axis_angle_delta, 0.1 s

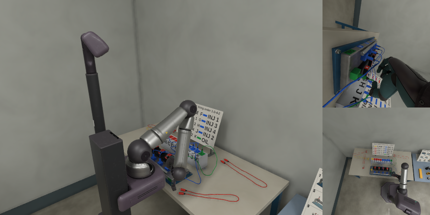R 387 105 126, 86 32 -40, -33 94 4, 16, tips 17 25 107, 17 68 108, 6 44 74, -10 40 66, -22 39 60. Base. Camera -348 -735 903, 57 76 -32, 79 -61 -4

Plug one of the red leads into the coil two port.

position: 0.0 0.0 0.0; thumb: 0.0 -0.1 0.0; index: 0.0 0.1 0.0; middle: 0.0 0.0 0.0; ring: 0.0 0.0 0.0; little: 0.0 0.0 0.0
base: 0.0 0.0 0.0
